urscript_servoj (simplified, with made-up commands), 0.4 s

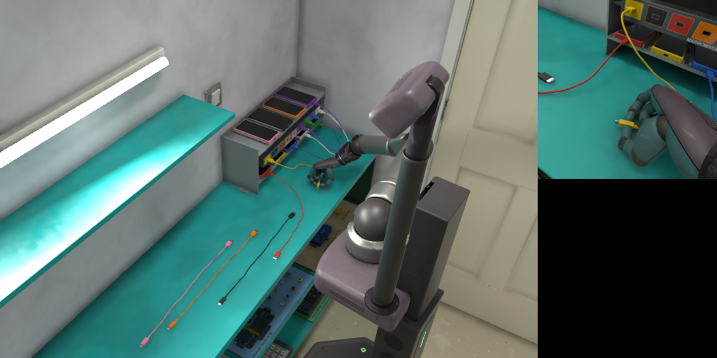R joints 83 85 49 63 -7 57 -70, 457 -356 804, -6 44 -90, 96 27 7, 0, tips 17 35 106, 19 54 108, 6 43 64, -9 41 57, -21 41 52. Torso joints 723. Base. Camera -342 1022 2165, 46 -61 -64, -79 -61 1
servoj([1.4415, 1.4912, 0.8617, 1.1007, -0.1152, 0.9863, -1.2206])
rq_move(255)
set_thumb([0.017, 0.035, 0.106])
set_index([0.019, 0.054, 0.108])
set_middle([0.006, 0.043, 0.064])
set_ring([-0.009, 0.041, 0.057])
set_little([-0.021, 0.041, 0.052])
set_torso([0.723])
set_base([0.000, 0.000, 0.0000])

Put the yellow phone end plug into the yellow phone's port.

servoj([1.5656, 1.5257, 0.9493, 1.3777, -0.0192, 0.5652, -1.2126])
set_thumb([0.018, 0.041, 0.104])
set_index([0.020, 0.048, 0.105])
set_middle([0.006, 0.045, 0.063])
set_ring([-0.010, 0.043, 0.056])
set_little([-0.021, 0.041, 0.051])
set_base([0.000, 0.000, 0.0002])
